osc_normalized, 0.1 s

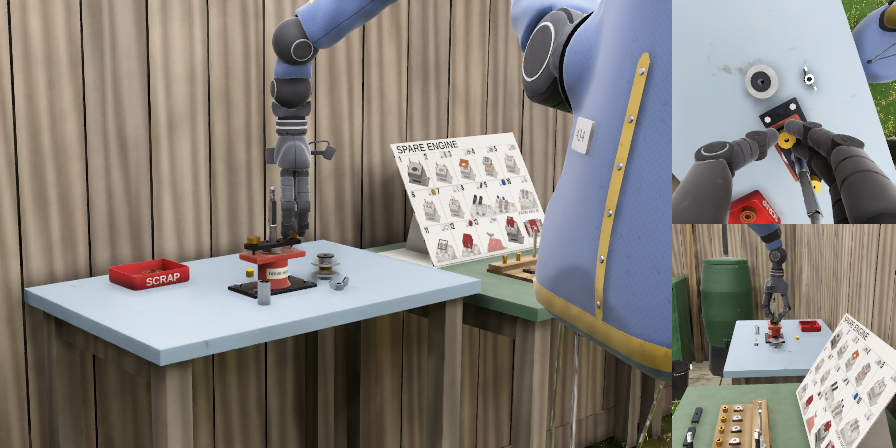R 351 -858 916, 0 5 -100, 9 100 5, 11, tips 0 -18 176, 15 9 176, -15 21 179. Base. Camera 773 1176 1322, -24 -95 -19, -97 24 1

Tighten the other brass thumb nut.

[0.000, 0.000, 0.000, 0.000, 0.000, 0.000, 0.77, 0.000, -0.018, 0.001, 0.000, 0.027, 0.003, 0.000, 0.014, 0.000, 0.000, 0.000, 0.000]
